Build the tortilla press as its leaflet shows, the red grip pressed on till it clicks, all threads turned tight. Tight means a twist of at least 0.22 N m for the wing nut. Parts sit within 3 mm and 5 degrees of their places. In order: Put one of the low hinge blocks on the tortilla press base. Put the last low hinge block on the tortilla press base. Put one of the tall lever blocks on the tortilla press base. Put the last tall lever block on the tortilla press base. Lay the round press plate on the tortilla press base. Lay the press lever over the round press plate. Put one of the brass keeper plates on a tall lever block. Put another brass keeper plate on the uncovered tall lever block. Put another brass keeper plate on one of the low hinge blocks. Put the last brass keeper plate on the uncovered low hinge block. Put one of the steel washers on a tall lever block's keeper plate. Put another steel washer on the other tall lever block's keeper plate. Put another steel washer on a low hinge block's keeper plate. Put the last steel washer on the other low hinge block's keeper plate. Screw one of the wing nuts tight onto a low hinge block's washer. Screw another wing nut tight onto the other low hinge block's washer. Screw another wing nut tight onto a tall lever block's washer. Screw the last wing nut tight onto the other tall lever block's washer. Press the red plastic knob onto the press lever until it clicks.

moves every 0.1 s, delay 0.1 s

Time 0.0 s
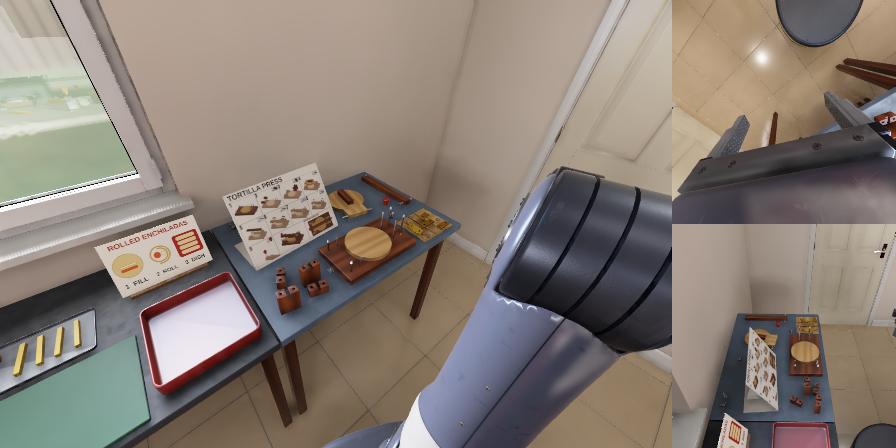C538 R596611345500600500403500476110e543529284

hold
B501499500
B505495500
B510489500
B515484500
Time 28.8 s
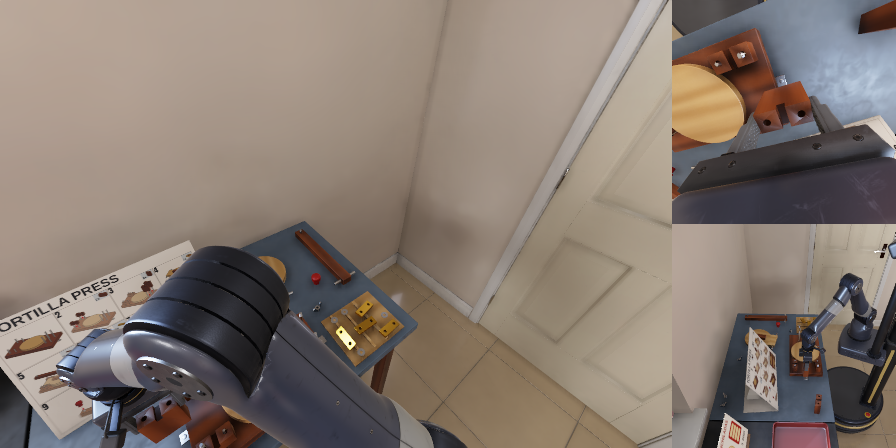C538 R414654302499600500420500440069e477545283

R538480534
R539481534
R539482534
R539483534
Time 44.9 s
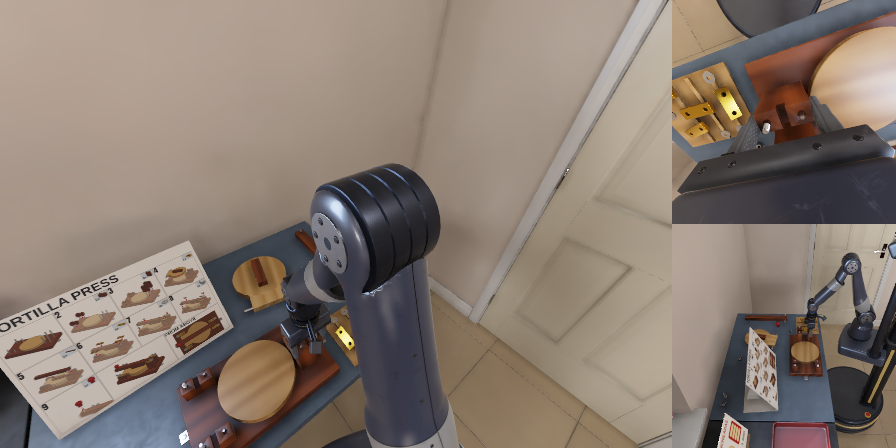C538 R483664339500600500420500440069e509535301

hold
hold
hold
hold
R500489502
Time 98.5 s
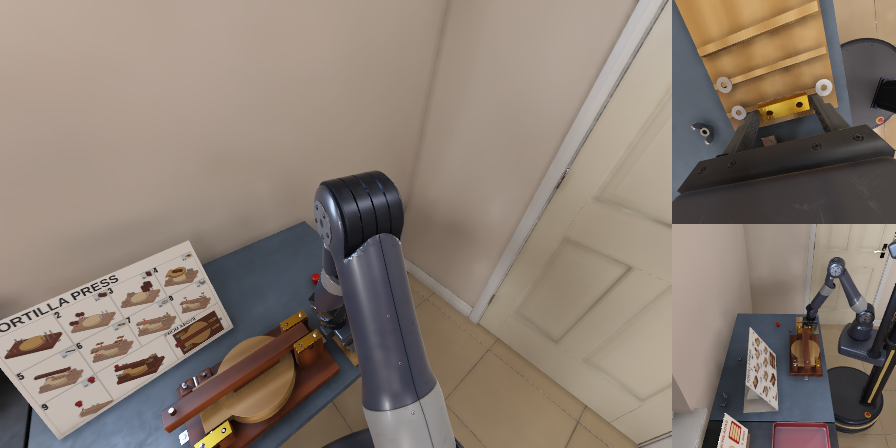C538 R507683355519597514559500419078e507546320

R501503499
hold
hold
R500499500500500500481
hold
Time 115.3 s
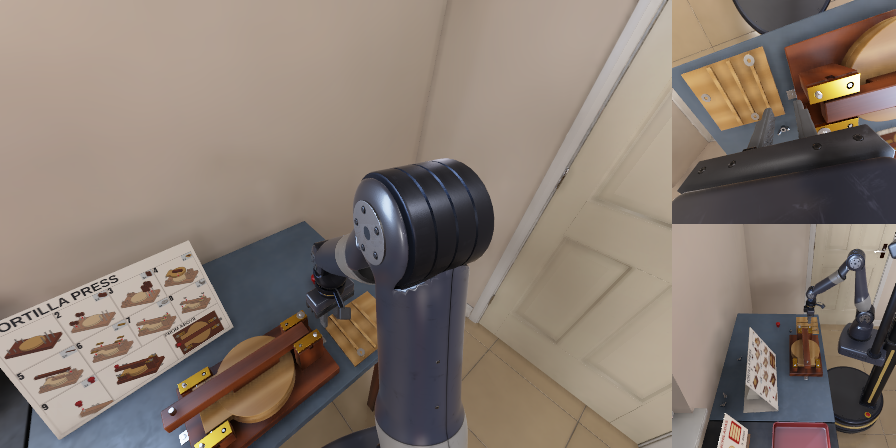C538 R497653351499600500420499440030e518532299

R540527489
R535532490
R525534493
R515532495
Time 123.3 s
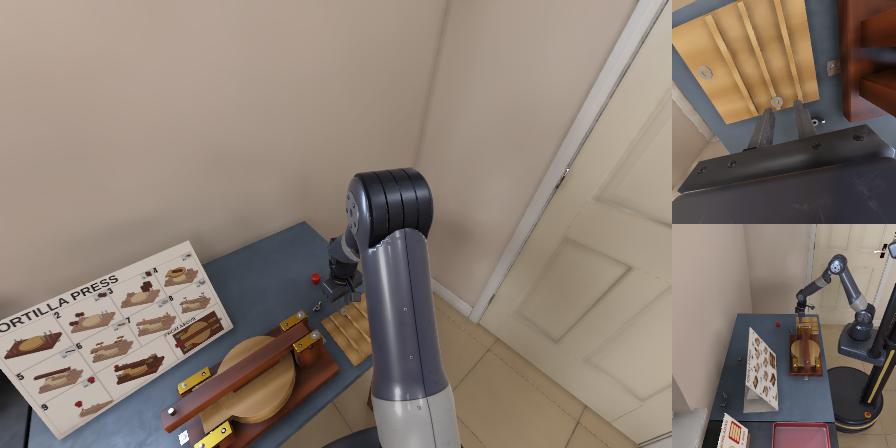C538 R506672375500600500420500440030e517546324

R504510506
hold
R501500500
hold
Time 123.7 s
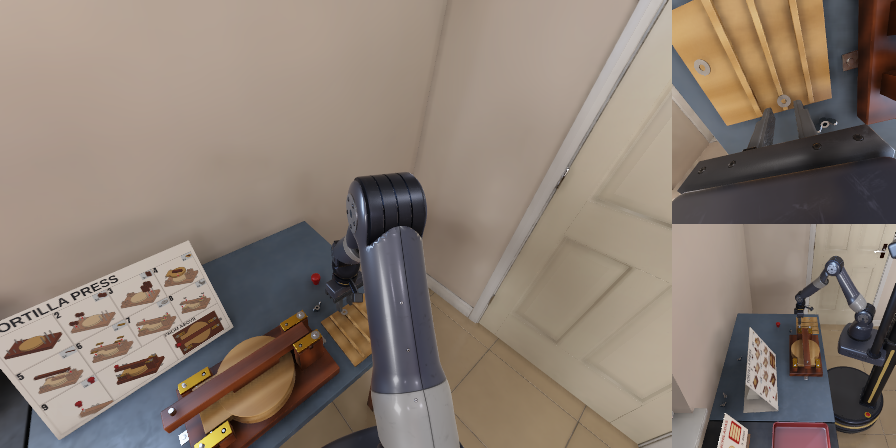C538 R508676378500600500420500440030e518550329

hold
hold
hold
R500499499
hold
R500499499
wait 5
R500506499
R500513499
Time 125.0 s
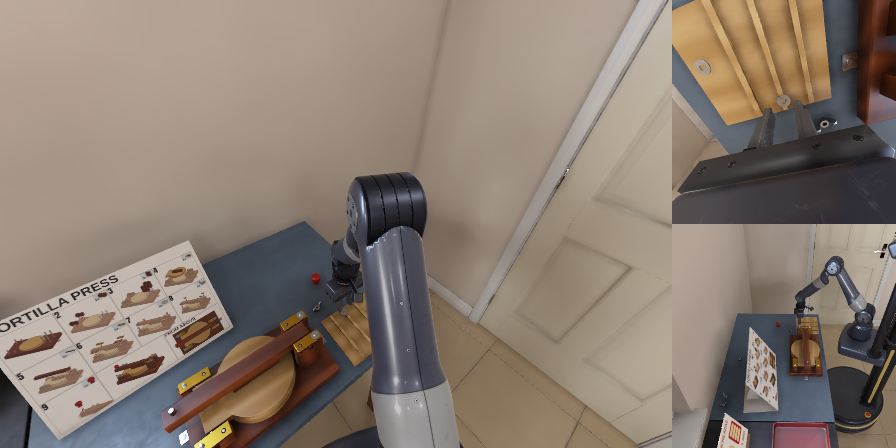C538 R508676378500600500420500440030e518550328

R501517499
R501516499
R501511499
R500506499
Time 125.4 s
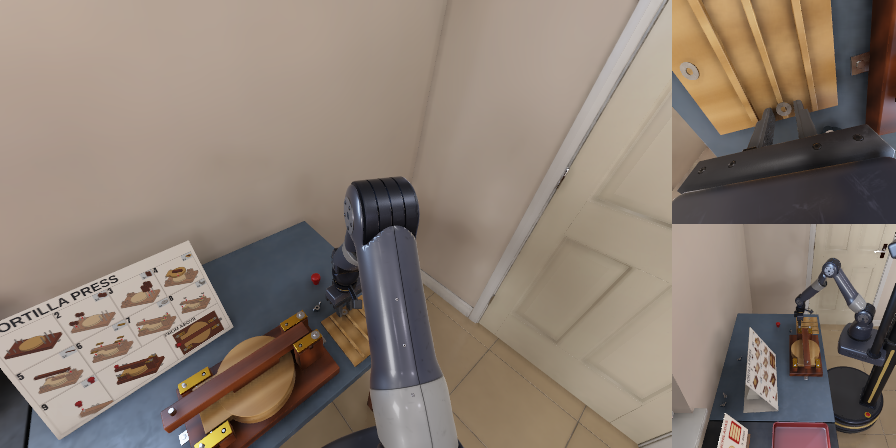C538 R508683378500600500420500440030e517554332

R500503499
hold
hold
R501499500500500500486
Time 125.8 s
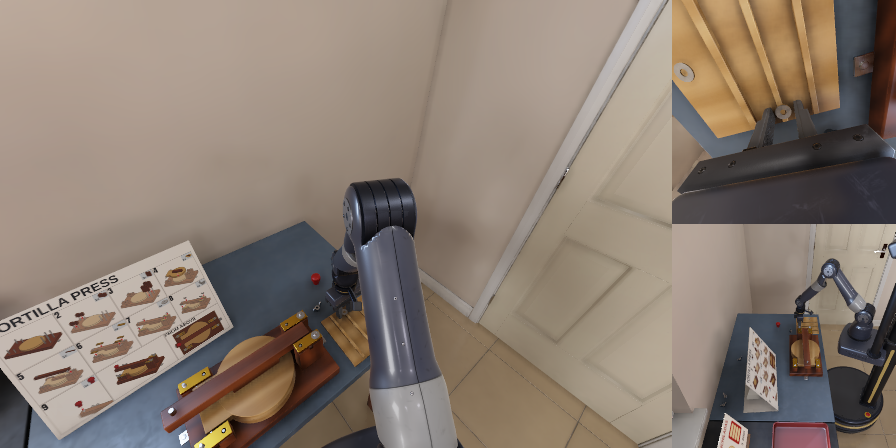C538 R507684378500600500420500440030e517555333

hold
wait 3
R500499499500500500494
hold
hold
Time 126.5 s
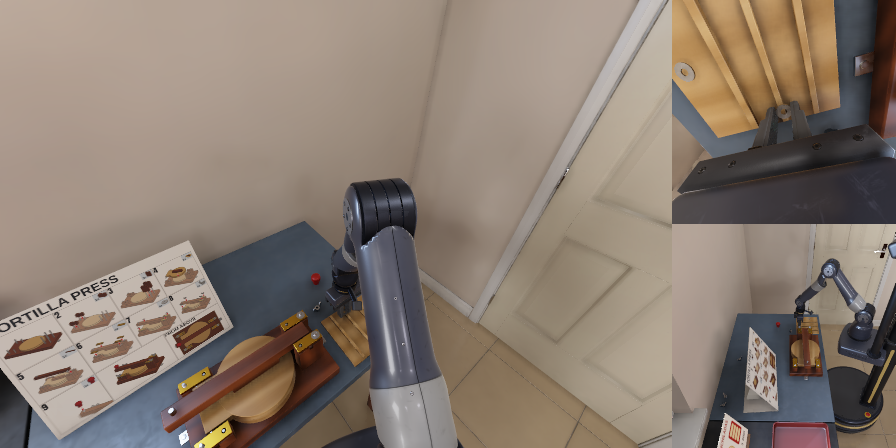C538 R507684378500600500420500440021e517555333

hold
R493491500
R482483500
R467479500
R456480499
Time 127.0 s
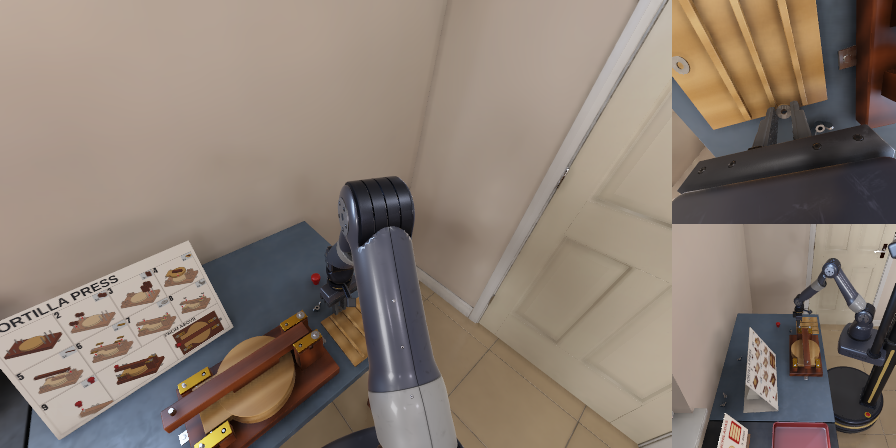C538 R502680378500600500420500440021e515553331

R450483496
R448485494
R448487491
R449489488
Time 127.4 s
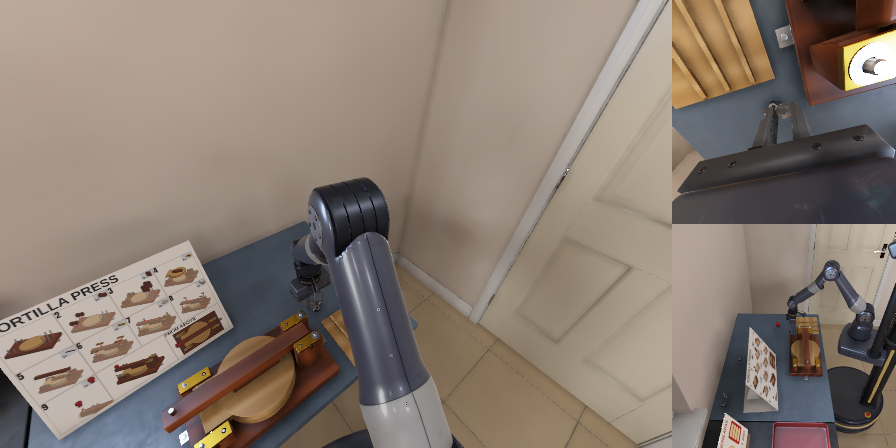C538 R480672376501600500420501440021e505551326

R450490485
R450490482
R452490478
R453490474
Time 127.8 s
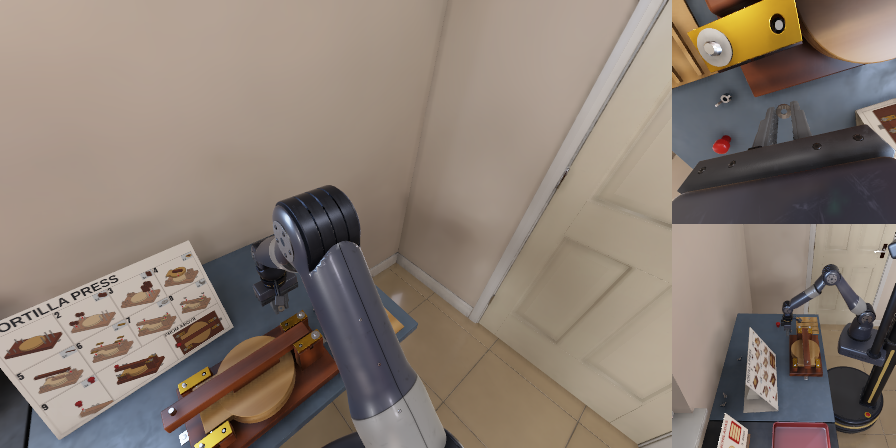C538 R460668371501600500420501440021e494552320

R455491470
R458492468
R460493465
R462493462
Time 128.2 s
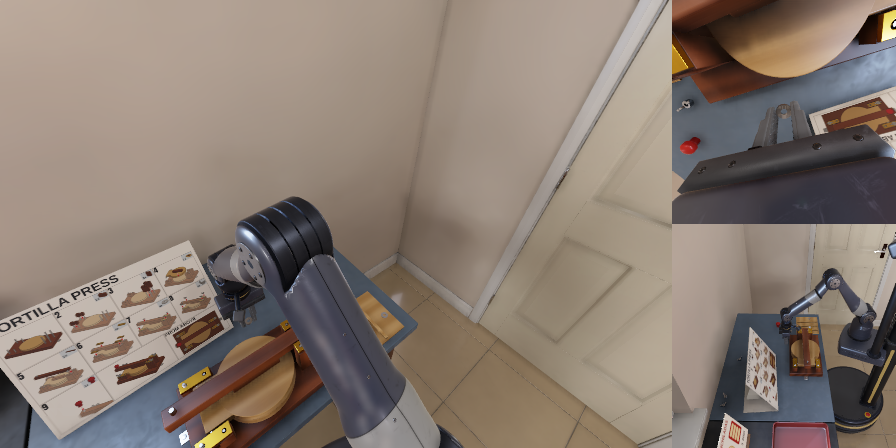C538 R437664356500600500420501440021e485552313

R465493459
R469493458
R471493456
R473494454
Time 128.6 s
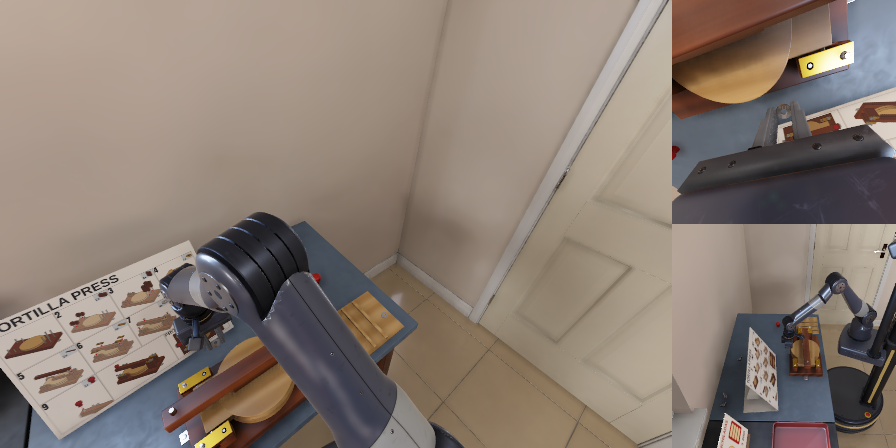C538 R423662341500600500420500440021e478551304

R477495457
R481496462
R489497474
R495498485
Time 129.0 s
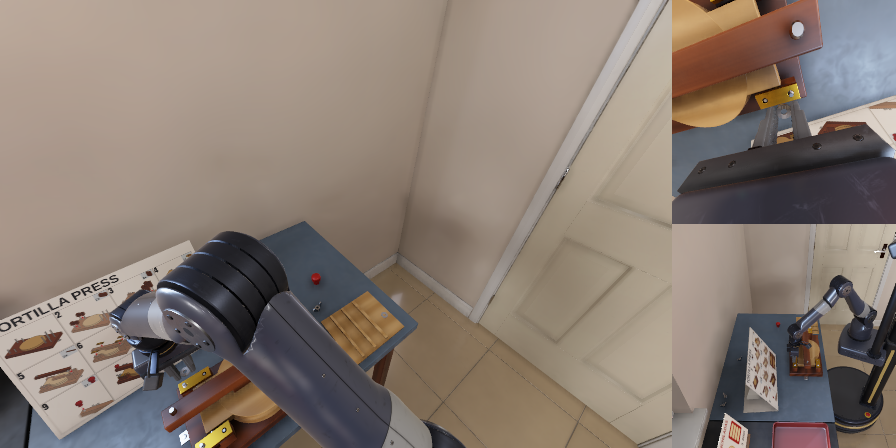C538 R412660321500600500420500440021e474551294

R499499494
R500499498
hold
hold
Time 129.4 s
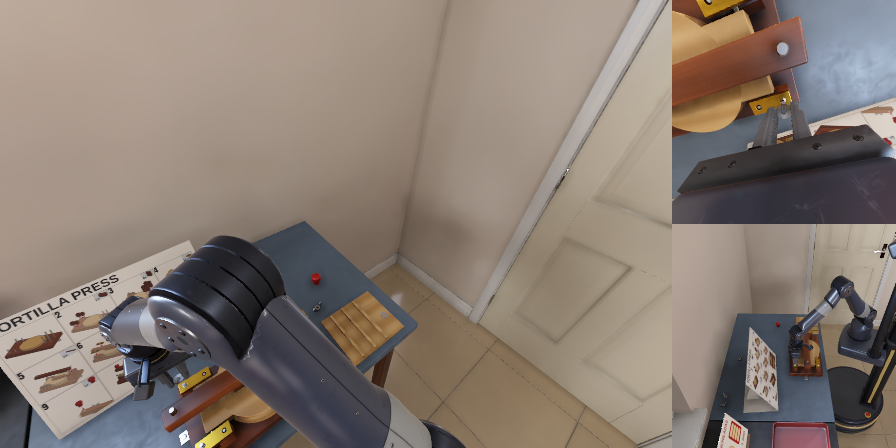C538 R411660318500600500420500440021e473551292

R501500500
hold
hold
R502500501
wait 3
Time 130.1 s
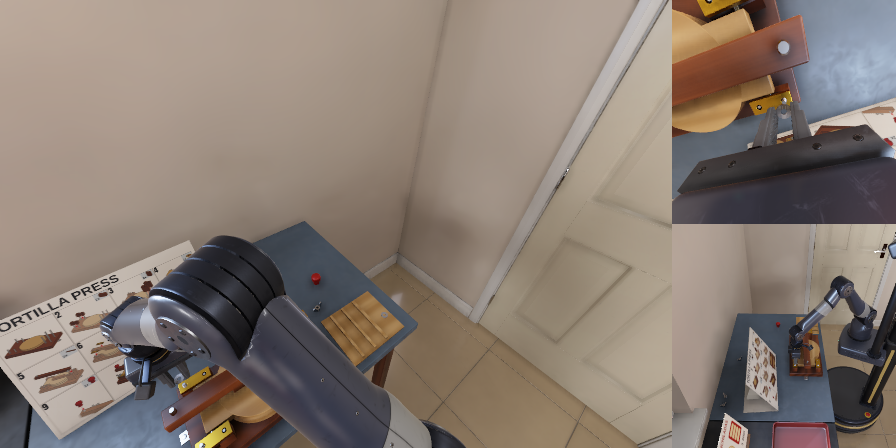C538 R411660318500600500420500440021e473551293

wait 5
R501498499
hold
hold
hold
R501505500
R501511499
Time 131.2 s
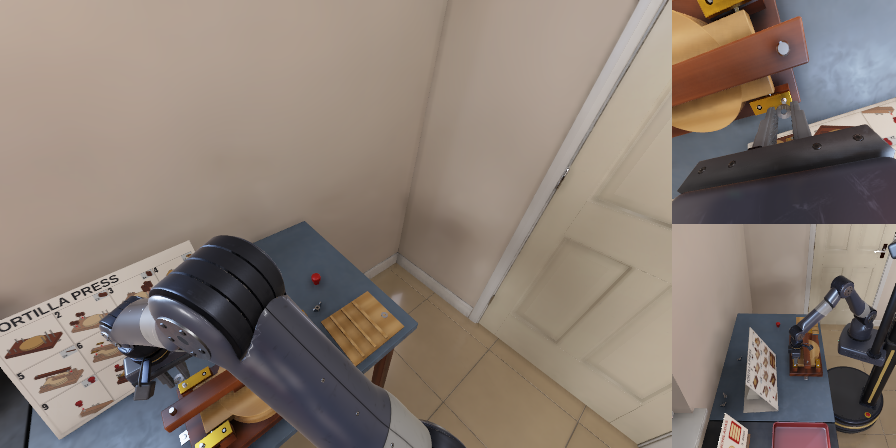C538 R411660318500600500420500440021e473551292

R501513499
R501510499
R501507500
R501505500
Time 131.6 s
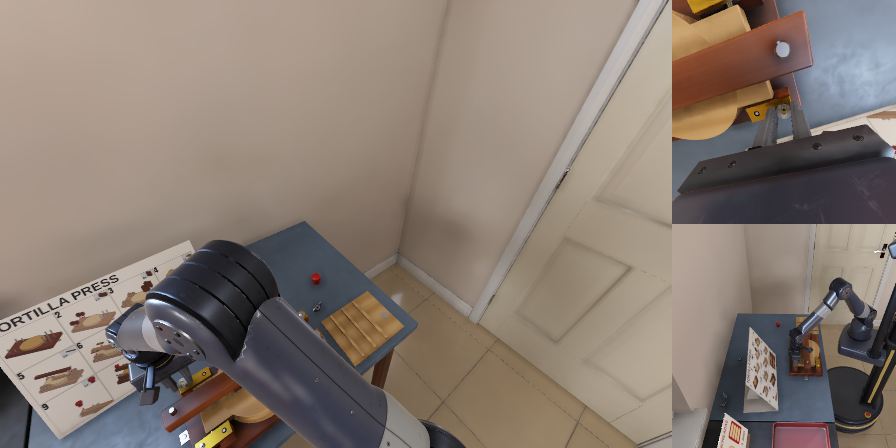C538 R411665318500600500420500440021e471553293

R501504500
R501504500
hold
hold
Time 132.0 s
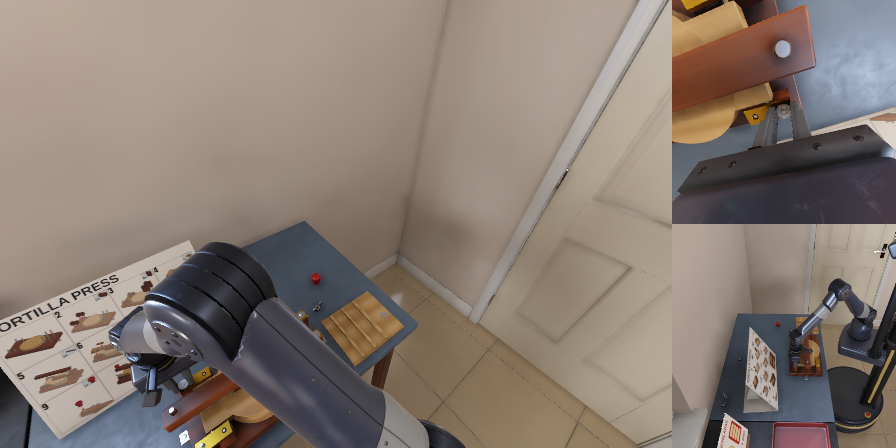C538 R411667318500600500420500440021e470554294

hold
R501501499
R501502499500500500510
R501501500500500500509
R501500500
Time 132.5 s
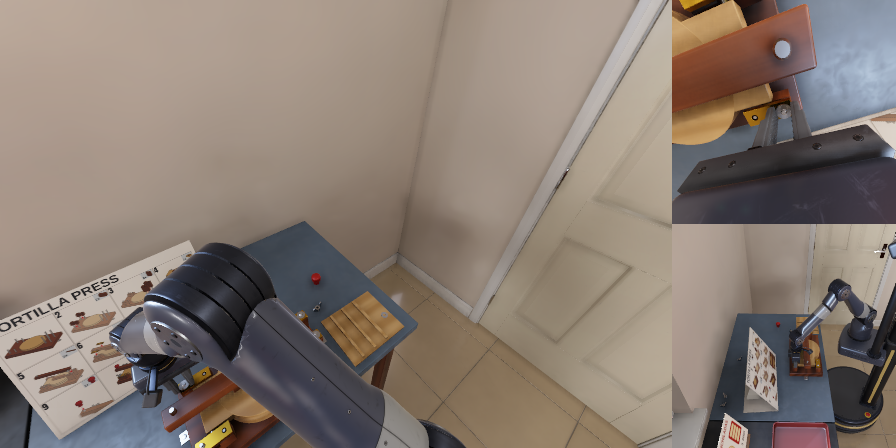C538 R411668318500600500420500440025e470554294

hold
R502498500
R504488501
R509478504
R523474510
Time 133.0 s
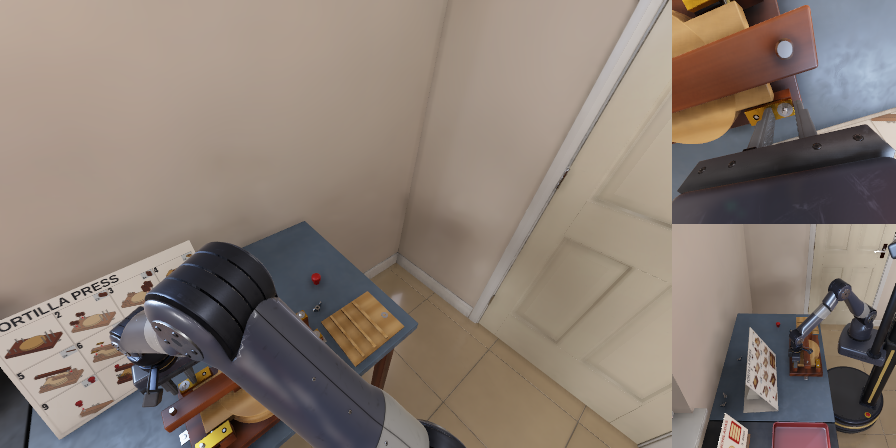C538 R411666318500600500420500440030e471553294

R536474516
R544478519
R547484521
R549488522
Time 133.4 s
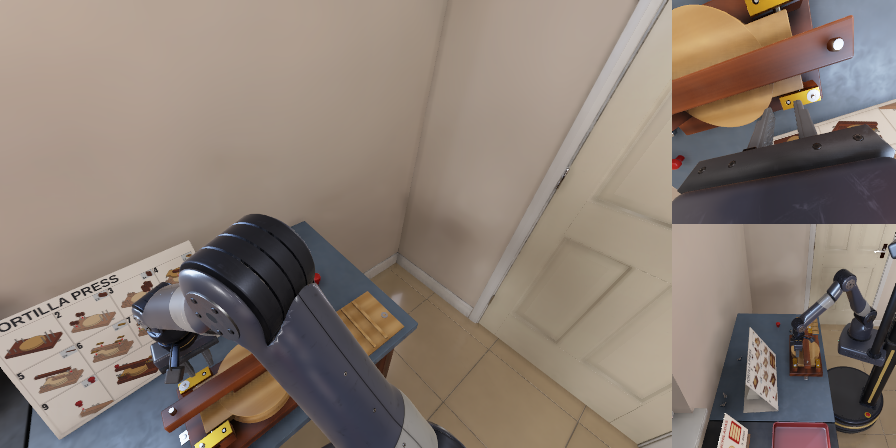C538 R425656324500600500420500440030e483544294

R548490521
R549492522
R549495522
R550496522
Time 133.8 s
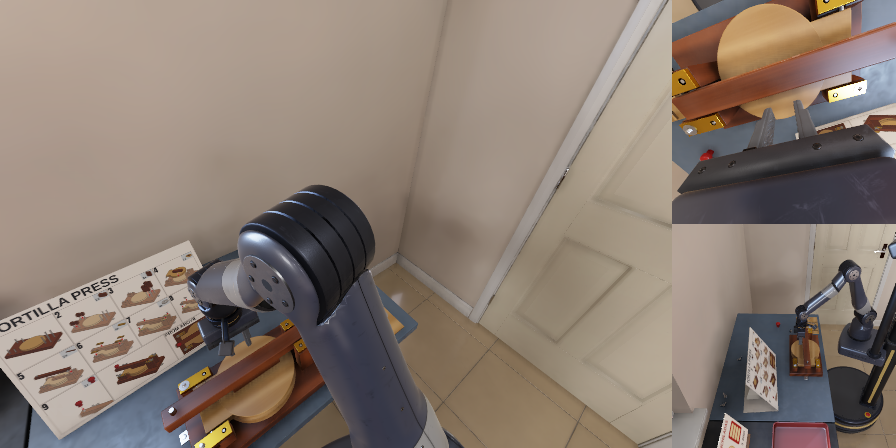C538 R446652334499600500420499440030e496537295

R549497522
R549498522
R549500522
R550501523
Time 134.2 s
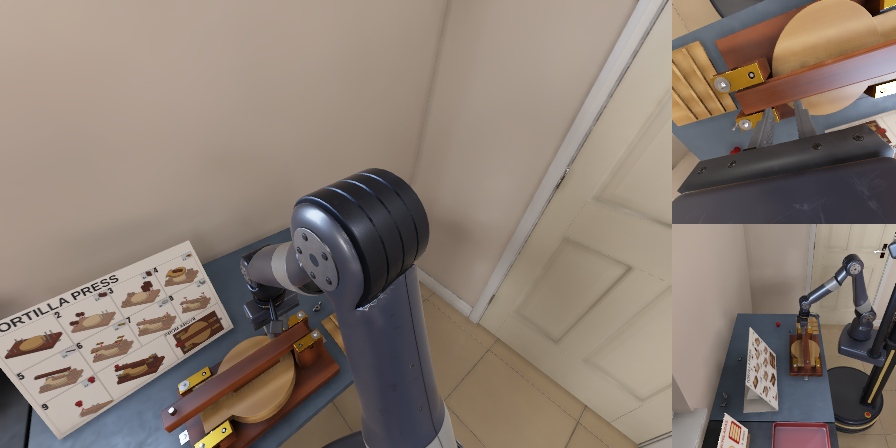C538 R467651343500600500420499440030e507534297

R550502523
R549503522
R548504522
R548506522
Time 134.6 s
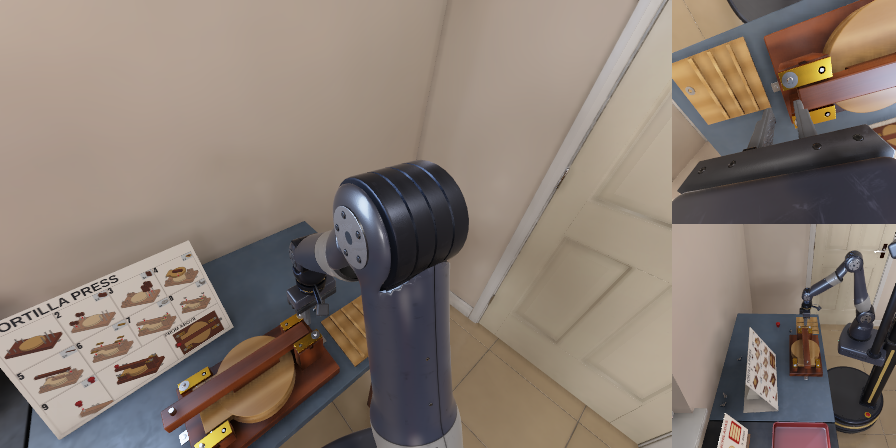C538 R489652353499600500420499440030e515533300

R548508522
R548510522
R548511522
R548515522
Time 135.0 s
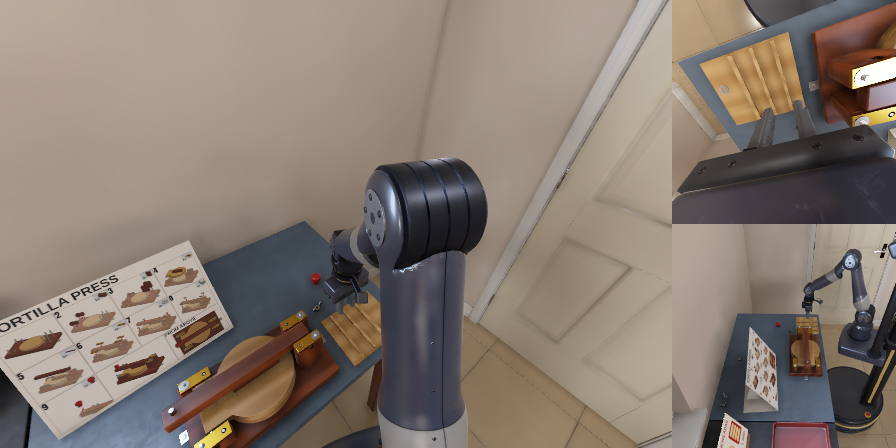C538 R510655363499600500420499440030e522535307

R546518522
R544523521
R540527518
R531532514
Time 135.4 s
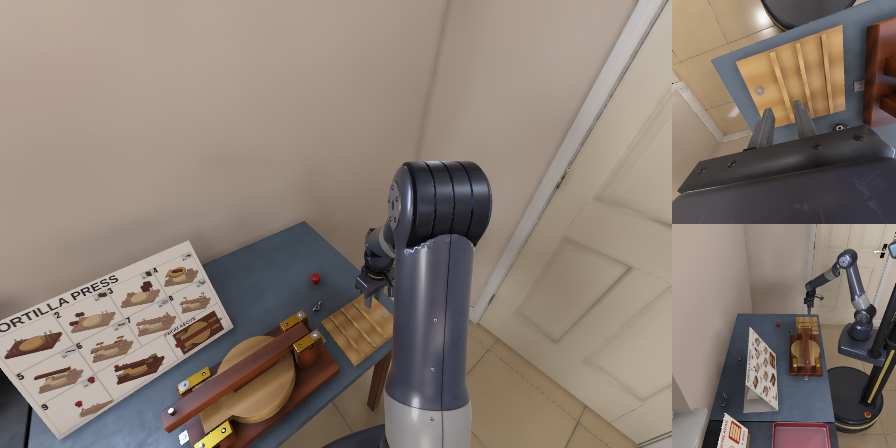C538 R530663372500600499420499440030e530540317

R521533509
R510525504
R503514502
R500506500
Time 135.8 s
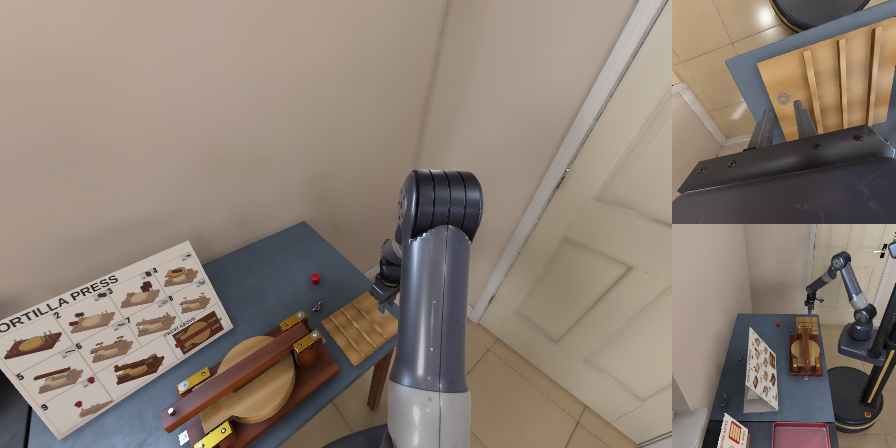C538 R540676376500600499420499440030e535549328

hold
hold
hold
hold
hold
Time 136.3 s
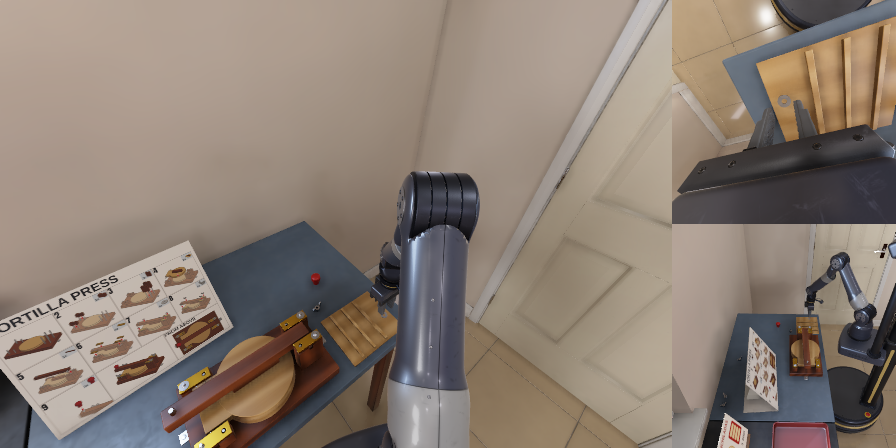C538 R540677376500600500420500440030e535550329

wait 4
R499500499
hold
hold
R501499500
R501500500
R500506499
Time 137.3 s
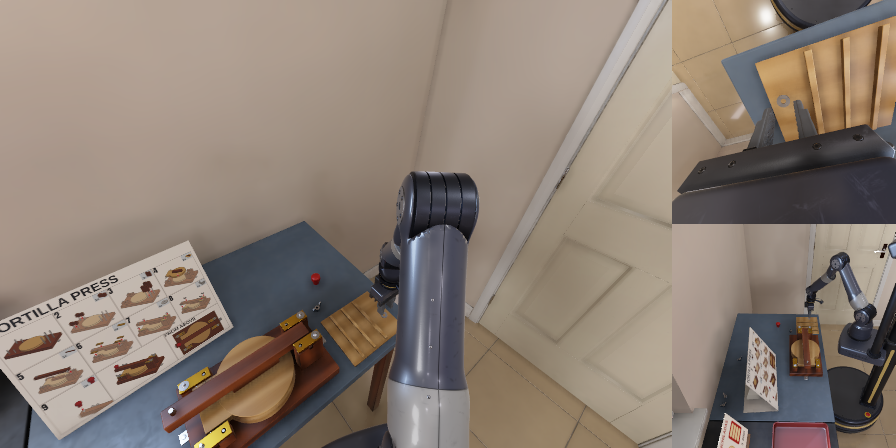C538 R540678376500600500420500440030e535550329

R500513499
R500516499
R500515499
R500511500
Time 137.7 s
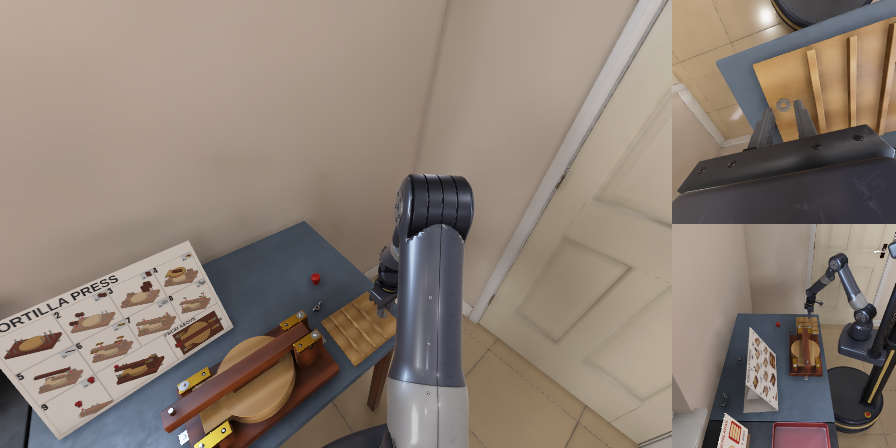C538 R540682376500600500420500440030e536552332

R500507500
R500503499
hold
hold
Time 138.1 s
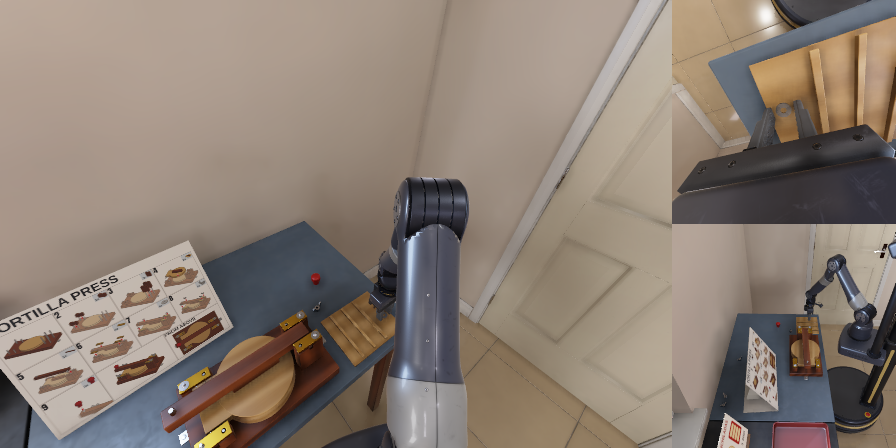C538 R540686376500600500420500440030e536555334

R500501499500499500486
hold
hold
hold
hold
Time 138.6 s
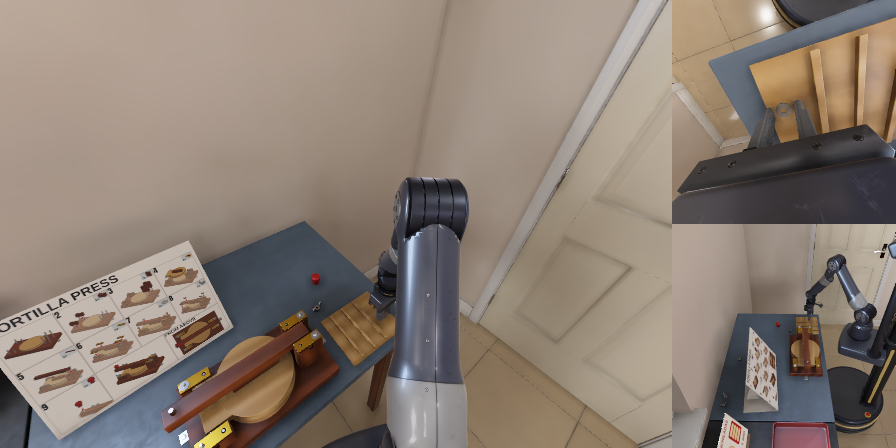C538 R540686376500600500420500439030e536555334

hold
hold
hold
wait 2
R496493493
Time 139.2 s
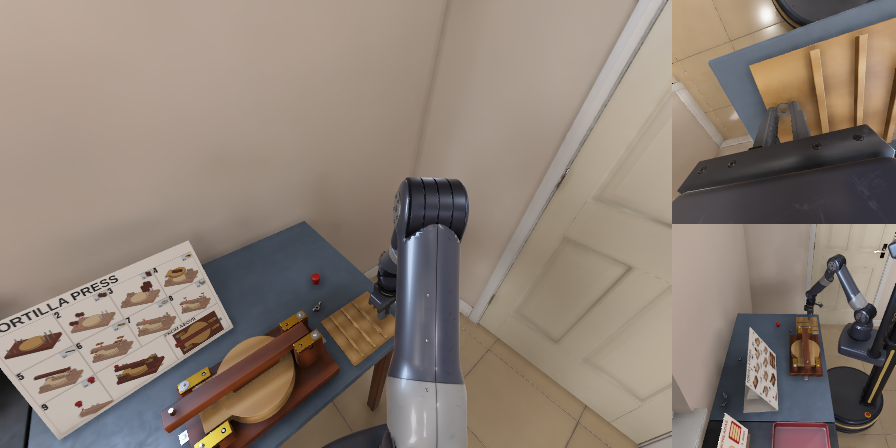C538 R540686376500600500420500439020e536554334

R490484486
R482479476
R474479467
R470481462
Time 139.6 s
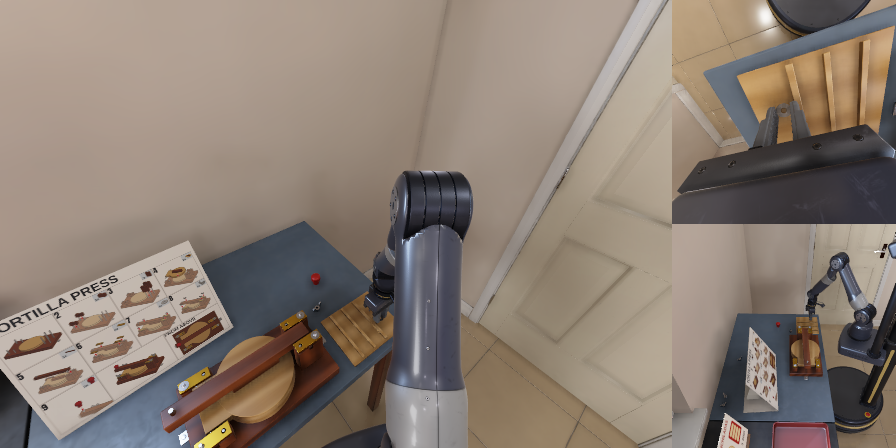C538 R534679369500600500420501439020e533549328

R468484461
R466487462
R465488461
R465488462
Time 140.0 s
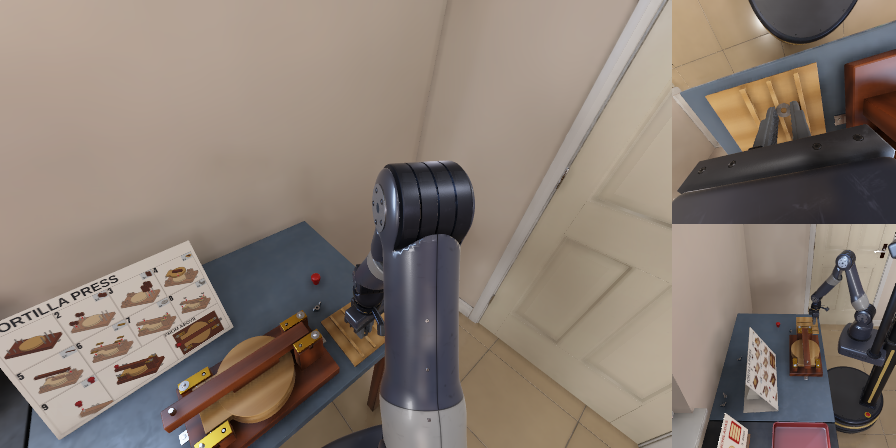C538 R519673352501600500420501439020e525540316

R464489463
R464490465
R463491465
R462491466
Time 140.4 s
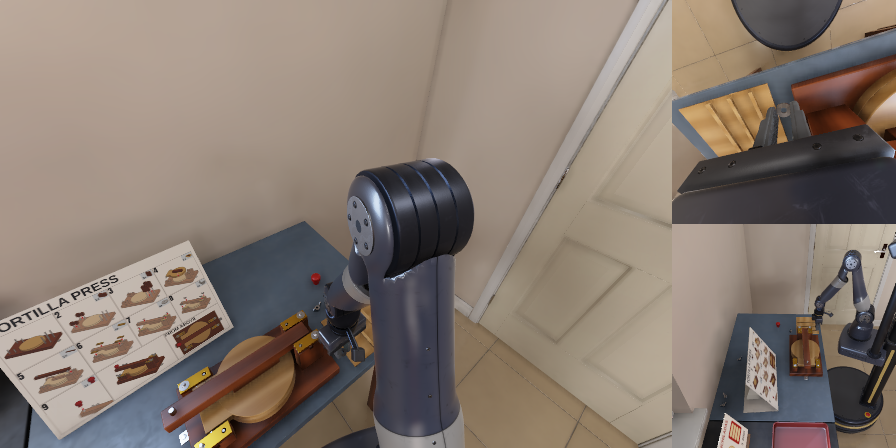C538 R503668336501600501420501439020e517534304

R461491467
R459492467
R458492468
R458493469
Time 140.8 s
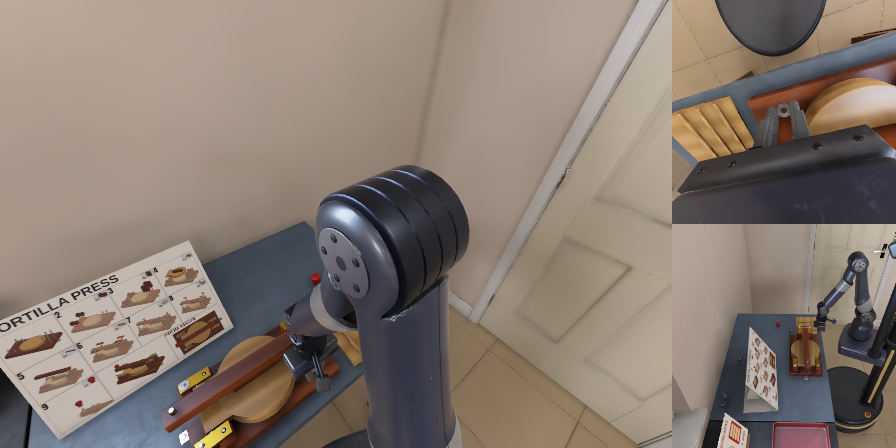C538 R485665322501600501420501439020e511532293

R457493470
R457493471
R456494472
R455494473
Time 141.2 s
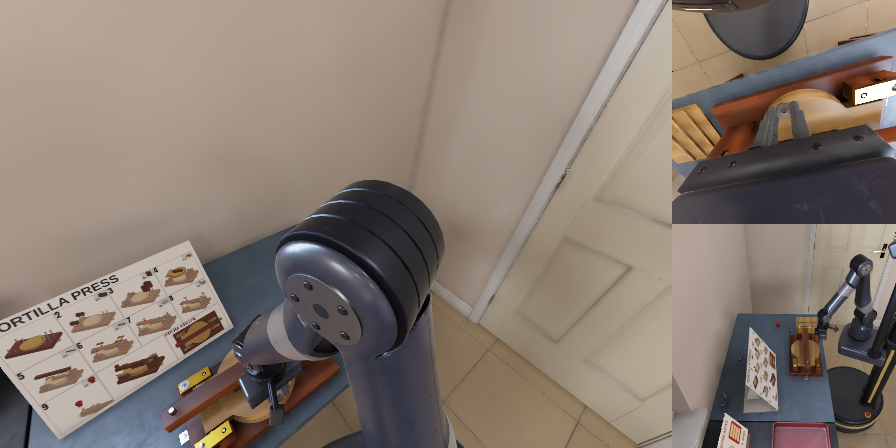C538 R467662309501600501420501439020e505531285

R454495474
R453495475
R454496476
R458497478
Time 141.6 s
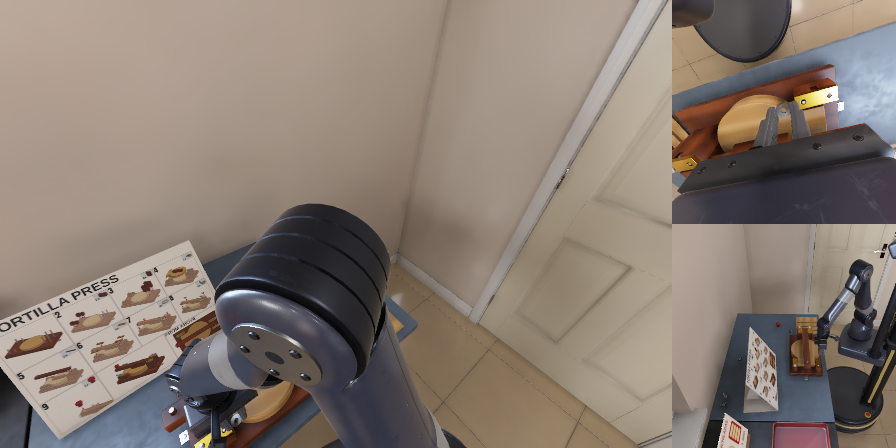C538 R447659297501600501420501439020e496534281

R464498482
R475499489
R487501494
R495501498
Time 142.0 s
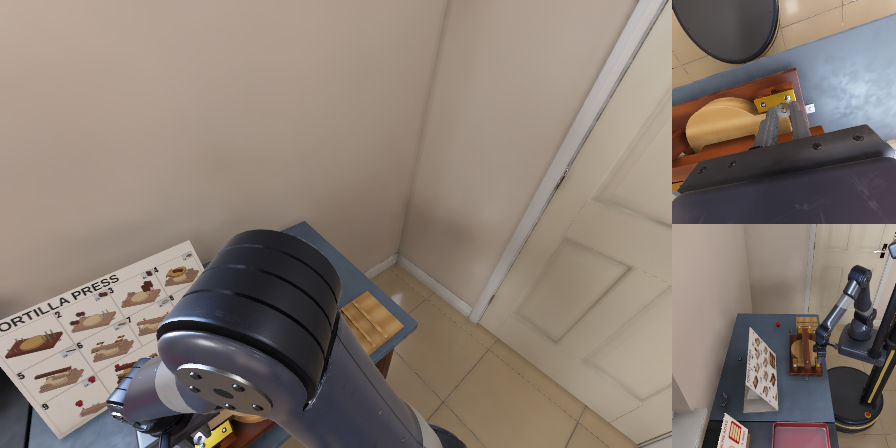C538 R434659291500600500420501439020e488537278

R499500500
hold
R501499500
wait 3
R502499501
hold
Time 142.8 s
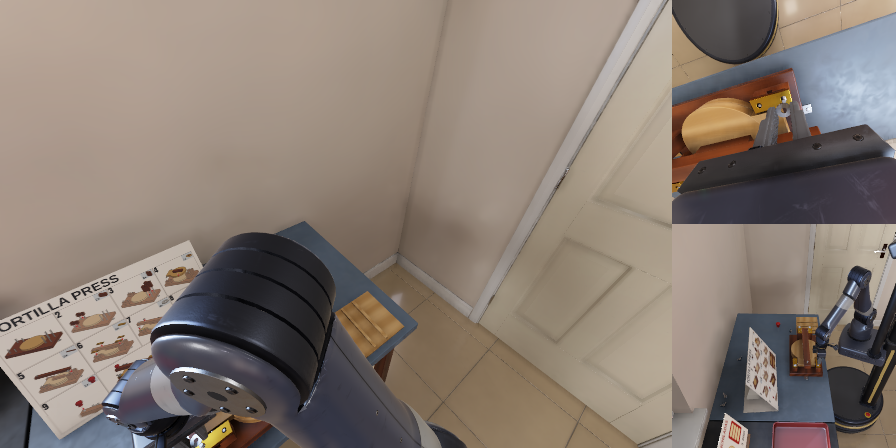C538 R432659290500600500420500439020e487538278

hold
hold
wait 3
R500506499
R500512499
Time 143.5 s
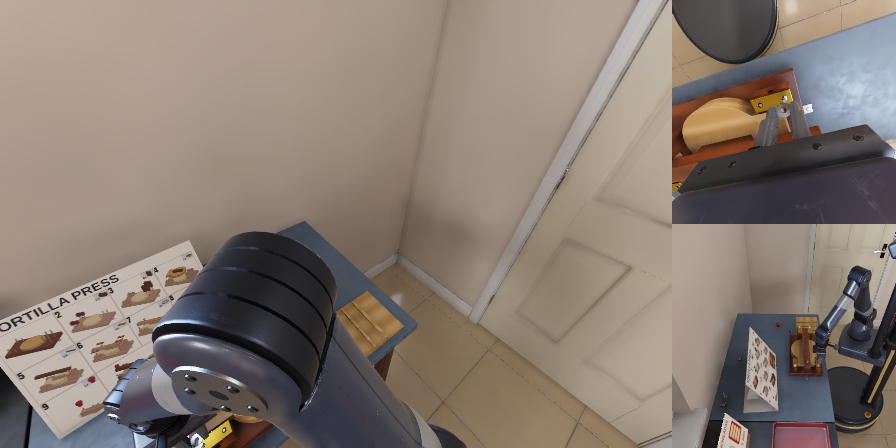C538 R432659290500600500420500439020e487538278

R500513499
R501511500
R501508500
R501506500
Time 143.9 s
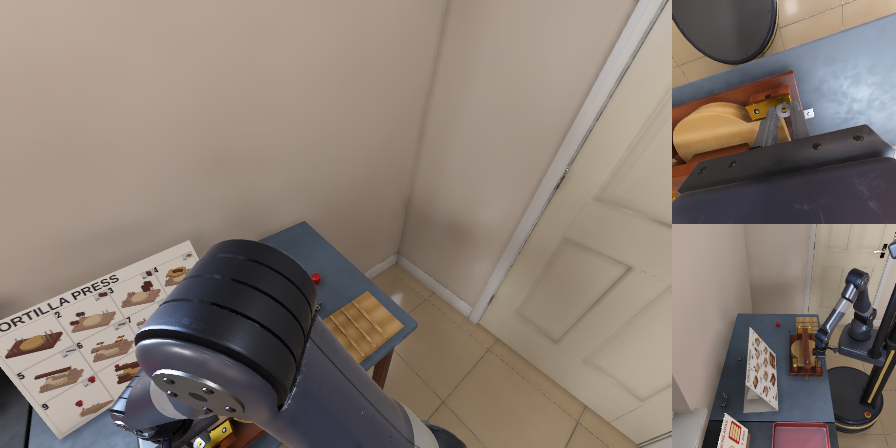C538 R432665290500600500420500439020e483540279

R501505500
R501504500
R501502500
hold
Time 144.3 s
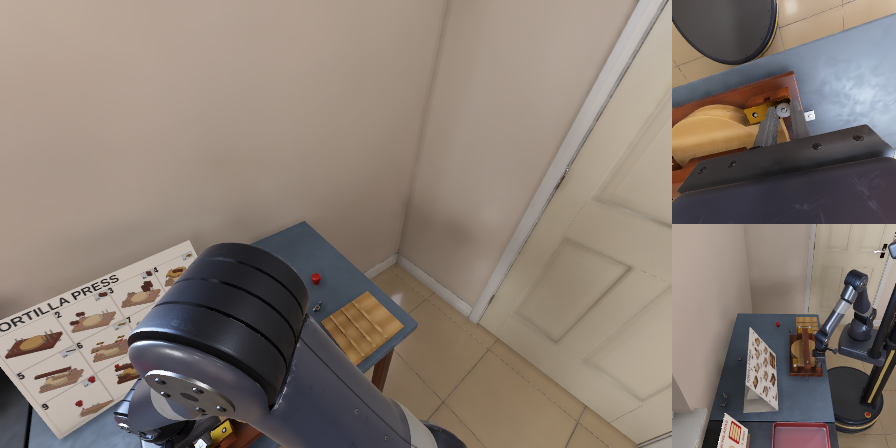C538 R432667290500600500420500439020e482541279

hold
R501502500
R501505500500500500510
hold
hold
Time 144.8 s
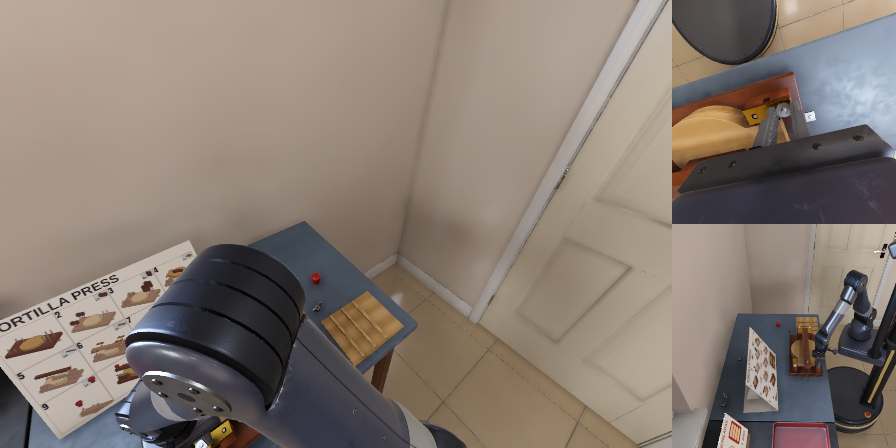C538 R432668290500600500420500439024e481542279

hold
R502498501
R504490503500499500500
R507481507500496500500
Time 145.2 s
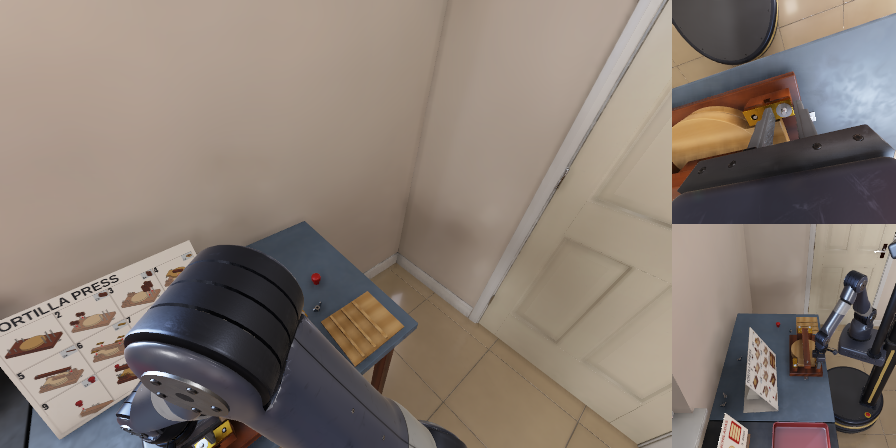C538 R432668290500600500420500439030e481542280

R517475516500489500500
R527474525500482500500
R532477532500479500500
R533481535500477500500
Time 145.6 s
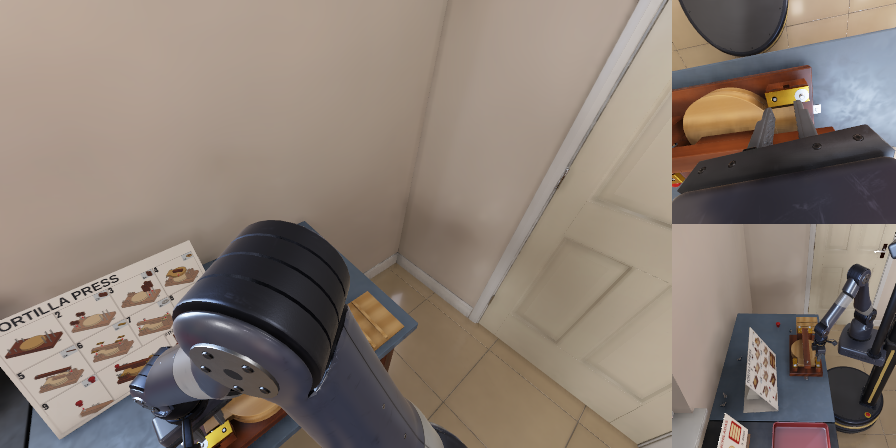C538 R439659297500600500431500428030e491536281

R532484537500476500500
R532486538500476500500
R532489540500475500500
R531490542501475499500
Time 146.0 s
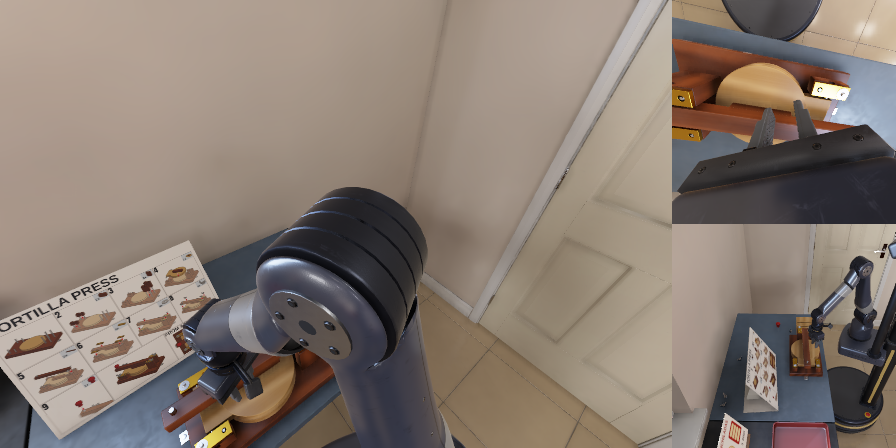C538 R453651313499600499461499408030e504532284

R529492544501474499500
R527494544501474500503
R526497546501474500500
R525499546501474500500
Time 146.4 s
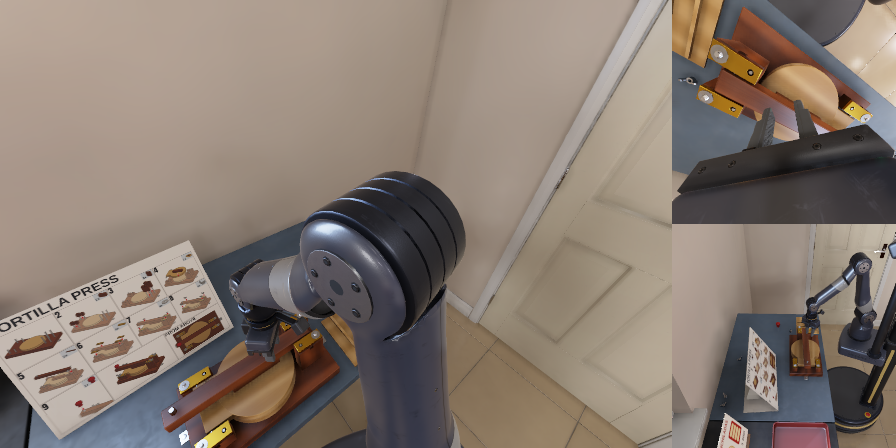C538 R466648331500600499499499400033e509531289

R523501548501474499500
R522504548501475499500
R520508548500475500500
R518512548500475500500
